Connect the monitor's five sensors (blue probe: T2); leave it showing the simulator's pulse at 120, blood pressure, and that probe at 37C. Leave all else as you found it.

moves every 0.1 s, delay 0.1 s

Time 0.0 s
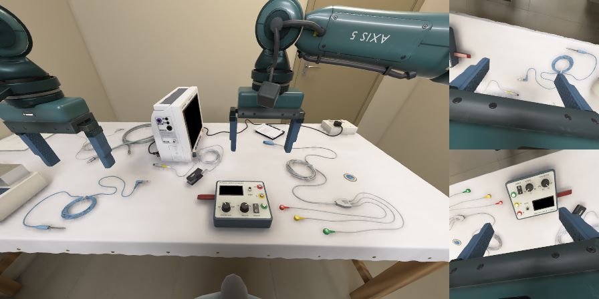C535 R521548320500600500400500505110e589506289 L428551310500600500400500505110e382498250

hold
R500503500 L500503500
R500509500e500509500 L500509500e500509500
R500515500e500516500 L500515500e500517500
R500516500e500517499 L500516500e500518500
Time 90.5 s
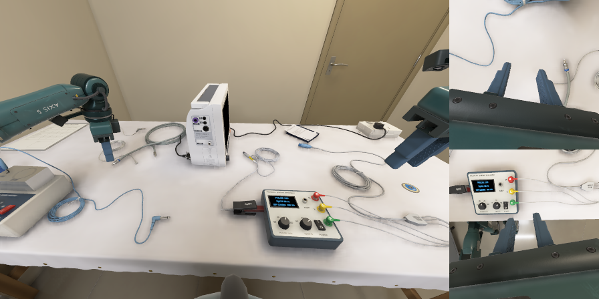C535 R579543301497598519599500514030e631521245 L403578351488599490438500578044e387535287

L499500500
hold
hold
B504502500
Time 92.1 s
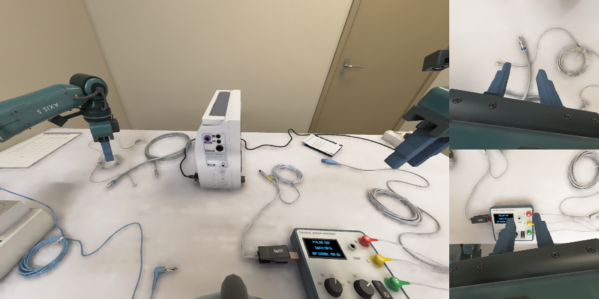C535 R579543301497598519599500514030e631521245 L402578351488599490437500578044e387535287

hold
hold
L498506498497498504493
L495513495492496509500
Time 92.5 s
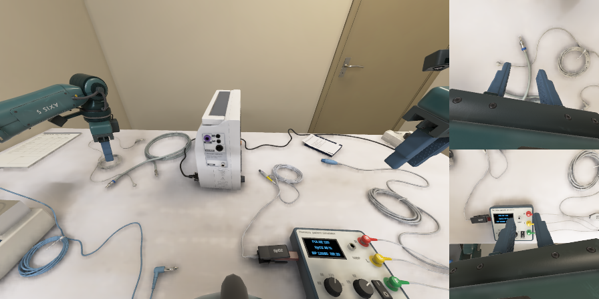C535 R579543301497598519599500514030e631521245 L402579351486598489436500577043e387535287

L492521492487493514500e516501516
L490526490483491518500e523498520
L490528489482491519500e528498523
L492526491484492516500e529502522
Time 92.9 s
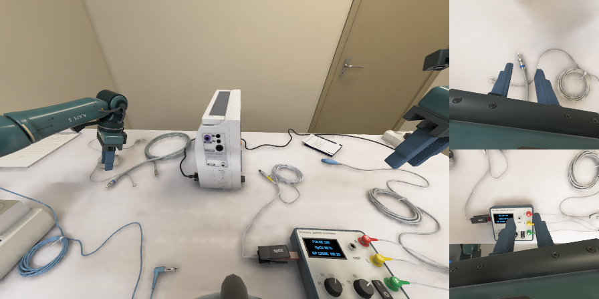C535 R579543301497598519599500514030e631521245 L398589347466587464428501569037e397535296

L495523494490495510500e521503515
L498520498e511502508
L499512499499500501500e505499503
Le501500500
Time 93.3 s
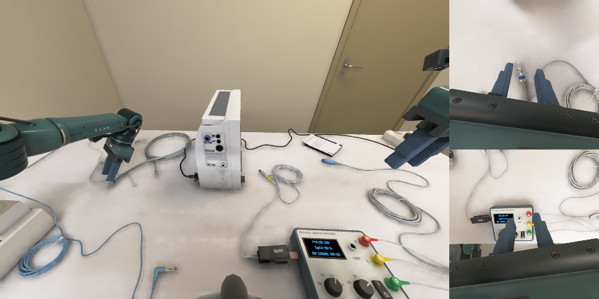C535 R579543301497598519599500514030e631521245 L397597345460579454425500566037e403536300

hold
hold
hold
L500502500
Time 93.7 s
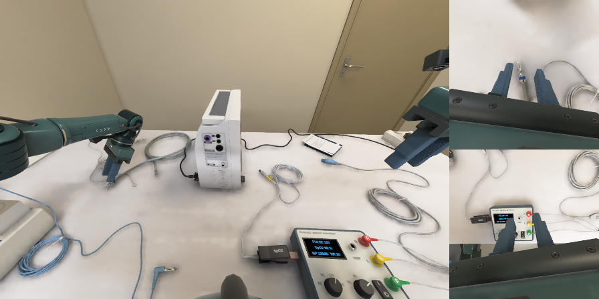C535 R579543301497598519599500514030e631521245 L397597345460579454425500566037e403536300

L500505501
L500506501
L500505500500501500500
L500505500
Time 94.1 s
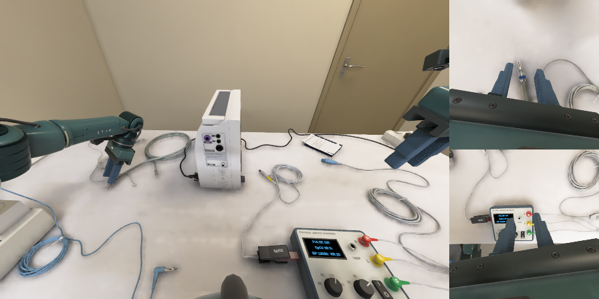C535 R579543301497598519599500514030e631521245 L397599345460579454425500566037e403537300

L500505500
L500505500
L500505500500501500500
L500506500
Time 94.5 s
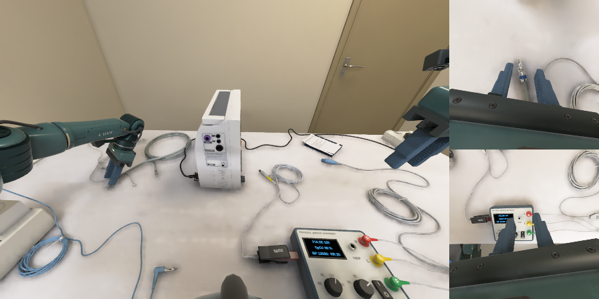C535 R579543301497598519599500514030e631521245 L397601345460579455425500567037e403538301

L500506500
L500506500
L500505500
L500505500
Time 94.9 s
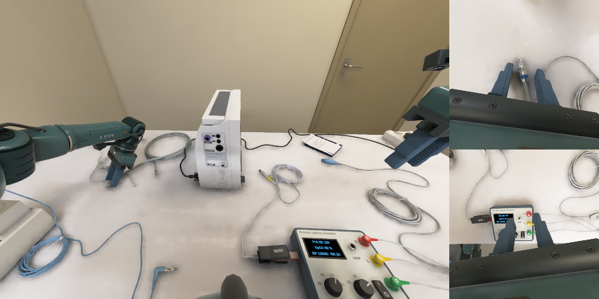C535 R579543301497598519599500514030e631521245 L397604345459579455426500567037e404539301

L500500500
hold
hold
hold
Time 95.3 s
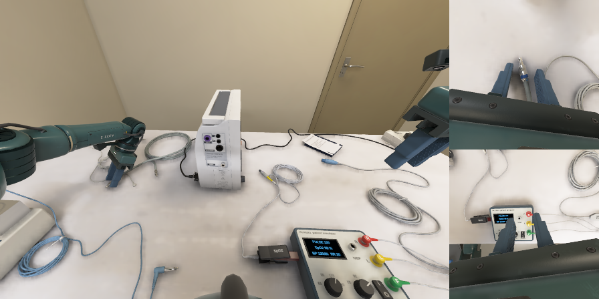C535 R579543301497598519599500514030e631521245 L397604345459579455426500567037e404539301

hold
hold
L500500500500500500463
hold
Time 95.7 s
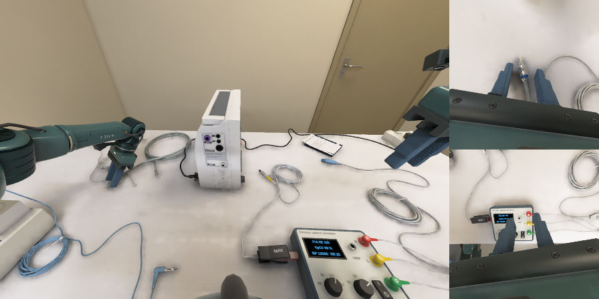C535 R579543301497598519599500514030e631521245 L397604345459579455426500567030e404539301

hold
hold
hold
hold
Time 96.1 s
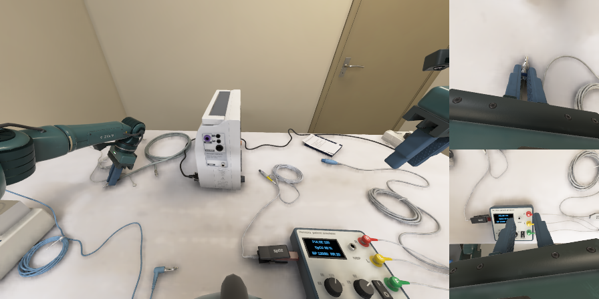C535 R579543301497598519599500514030e631521245 L397604345459579455426500567010e404539301

hold
hold
L502493503505501496500
L505484508510502491500
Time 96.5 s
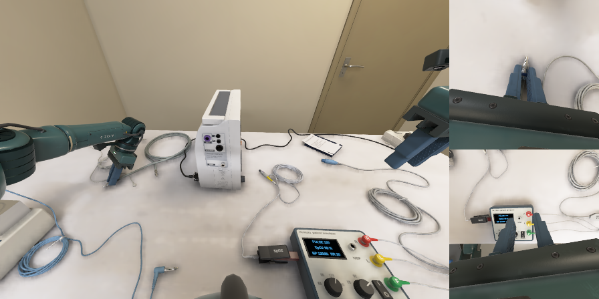C535 R579543301497598519599500514030e631521245 L397603346461581457426500567010e402538300

L509472513516503485500
L512464517520504480500
L515457517521504478500
L517453516521505477500
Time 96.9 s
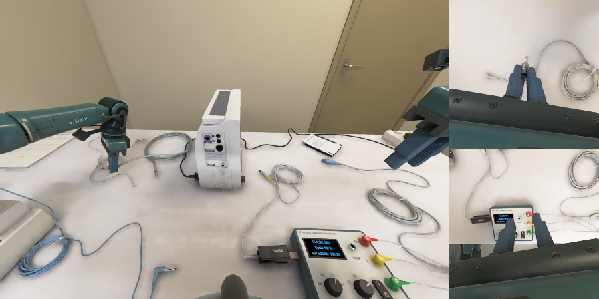C535 R579543301497598519599500514030e631521245 L402588352483597483430500571010e391531290

L519448514521506477500
L521445511520507477500
L522444509519507477500
L522444508518507477500
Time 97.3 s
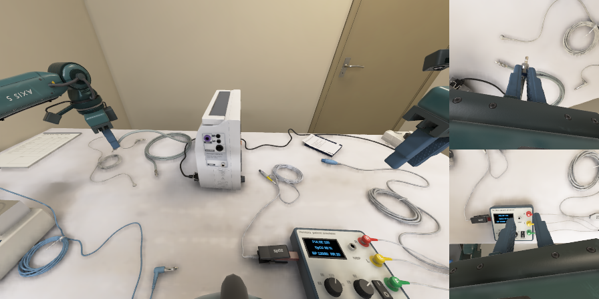C535 R579543301497598519599500514030e631521245 L411565357517597514437500578010e383528280

L523444504516507478500
L525444499514507480500e494493489
L527444493512508482500
L528446489510508483500
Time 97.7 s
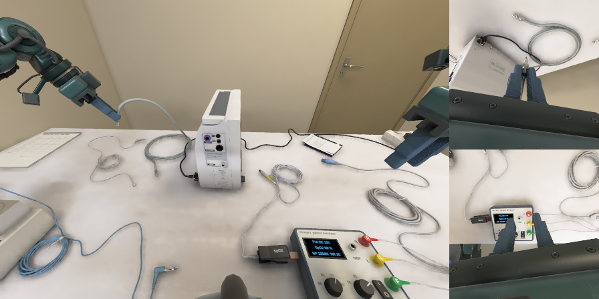C535 R579543301497598519599500514030e631521245 L423537357550581531447500585010e380525275

L528449486508508485500
L528449484507509486500
L528451483507509487500
L526454484506508487500
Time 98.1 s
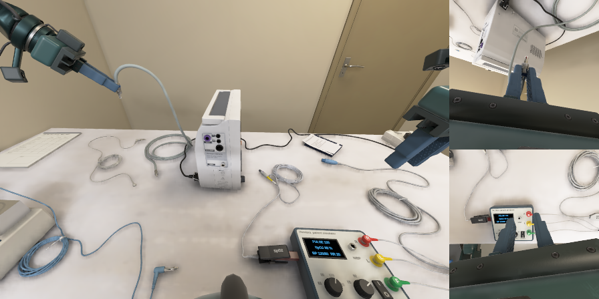C535 R579543301497598519599500514030e631521245 L433518351567567532457500590010e380523274

L520465487504506490500
L513477492502504494500
L506489496501502497500
hold
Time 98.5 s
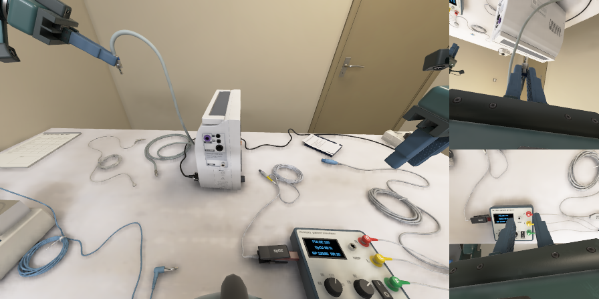C535 R579543301497598519599500514030e631521245 L440507347576558530463500593010e381521275

hold
hold
hold
hold
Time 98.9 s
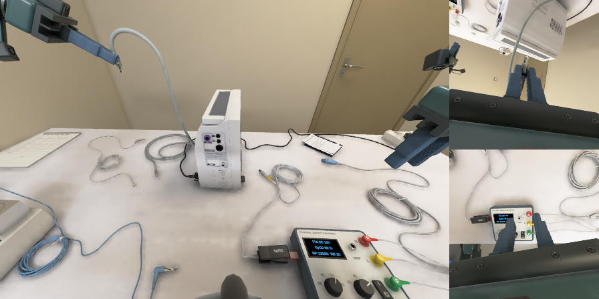C535 R579543301497598519599500514030e631521245 L439507347576558530463500593010e381521275

hold
hold
hold
L502506489500502500500
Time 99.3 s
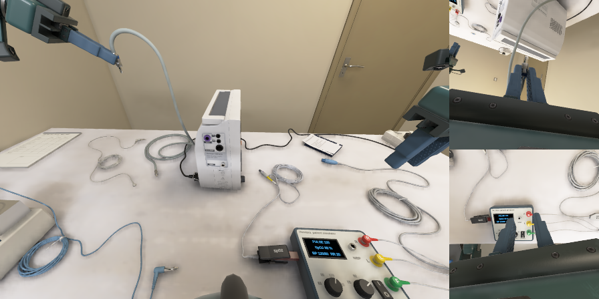C535 R579543301497598519599500514030e631521245 L439507347575558530463500593010e381521275

L504512476500505500500
L505517464499508501500
L506520457499509502500
L508522455499510502500
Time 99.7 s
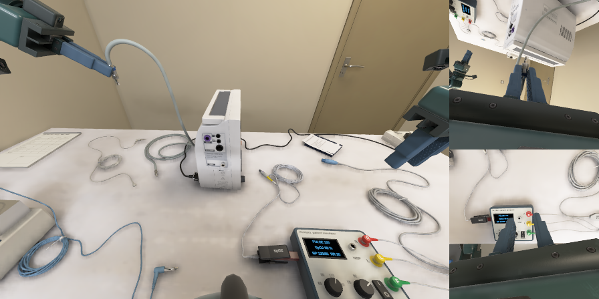C535 R579543301497598519599500514030e631521245 L442515330577560522473500596010e375527267

L510523454499510501500
L515522457499510501500e490509478
L521522459500511502500
L528522464500511502500
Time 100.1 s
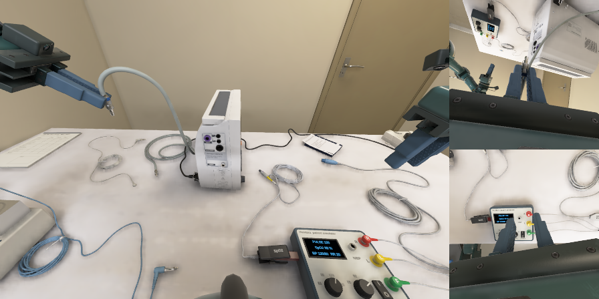C535 R579543301497598519599500514030e631521245 L448524314578561511486500599010e370532258

L533522469500511501500
L539520475500510500500
L542518479500509500500
L543517481499509501500
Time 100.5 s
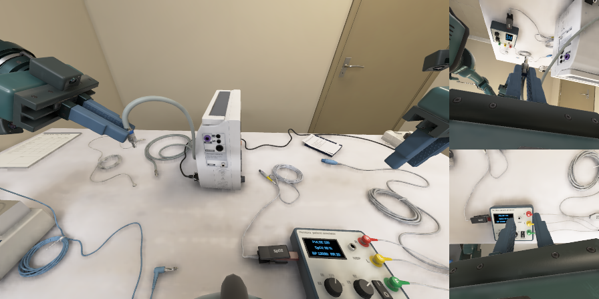C535 R579543301497598519599500514030e631521245 L467534302578563498502500600010e371532261

L543517483500509501500
L544517483500509500500e514489526
L544517483500508500500e517489528
L544517485500508500500
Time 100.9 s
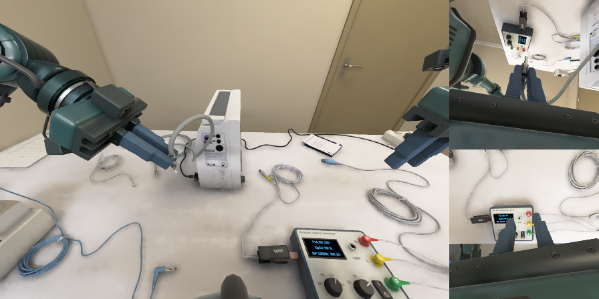C535 R579543301497598519599500514030e631521245 L486541294576564488515500599010e377528272

L544517487500508500500
L543517489500508500500
L542517490501507500500
L541517493501506499500
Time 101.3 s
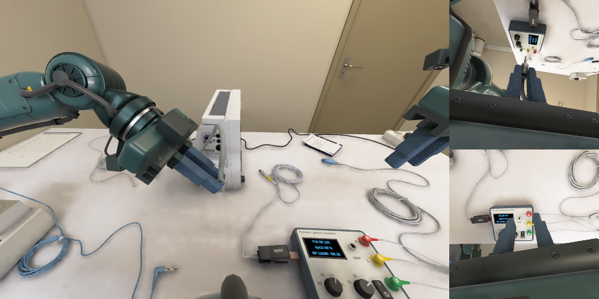C535 R579543301497598519599500514030e631521245 L502548290574564481525500597010e390525287

L541517494500505499500
L541517495500505500500
L541517496500505500500
L541517497500505500500
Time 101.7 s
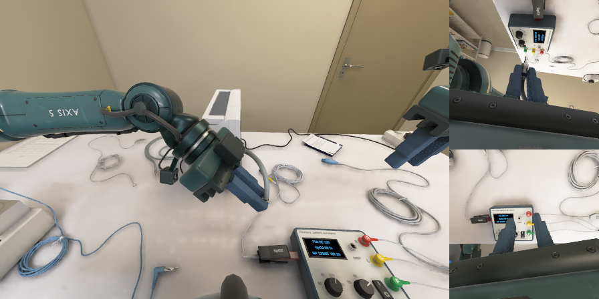C535 R579543301497598519599500514030e631521245 L520555288572564475533500594010e407523300

L541517497500505500500
L541516497501505499500
L542517497500504499500
L544517499500503500500
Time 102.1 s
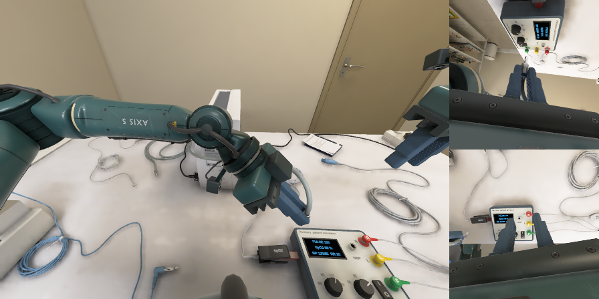C535 R579543301497598519599500514030e631521245 L538563287571564469540500592010e426525308

L548517500501503500500
L554517501501502500500
L556517502
L546521502
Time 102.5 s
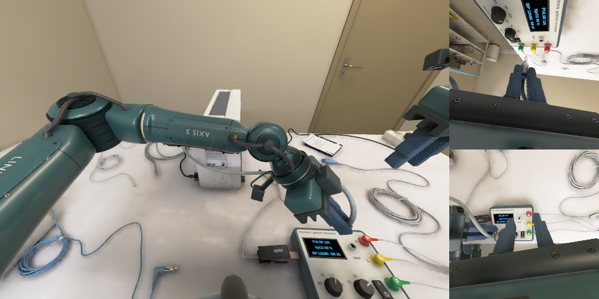C535 R579543301497598519599500514030e631521245 L563571287569564467543500590010e449529310

L532523502
L516523502
L505521501
L500513501500500501500
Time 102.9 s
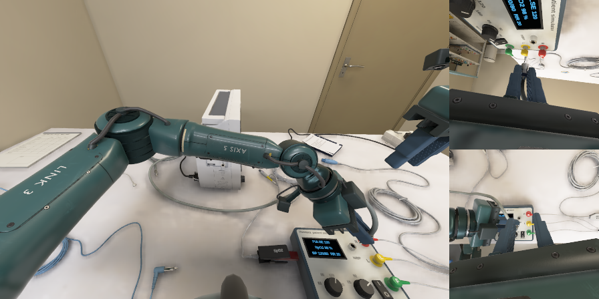C535 R579543301497598519599500514030e631521245 L570580288569564468542500591010e459535310

L499505500500500501500
L500500500
hold
hold
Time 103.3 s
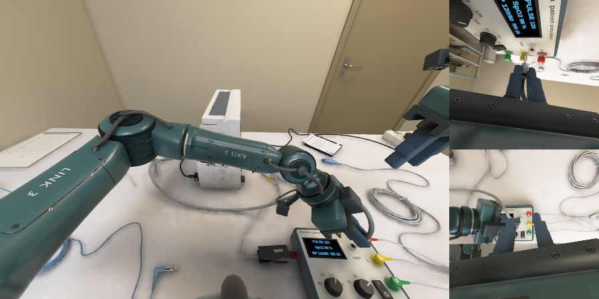C535 R579543301497598519599500514030e631521245 L570582288569565468542500591010e459535310

hold
L500499500
hold
hold
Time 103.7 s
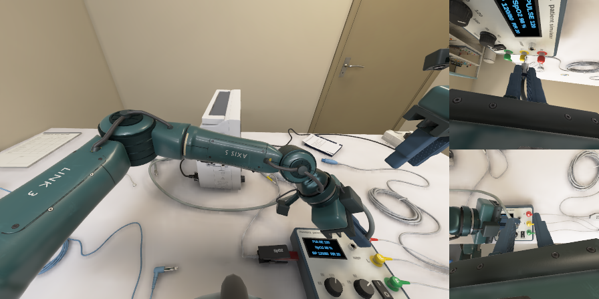C535 R579543301497598519599500514030e631521245 L570581288569565468542500591010e459535310

hold
L501504503
L503508505
L502507503
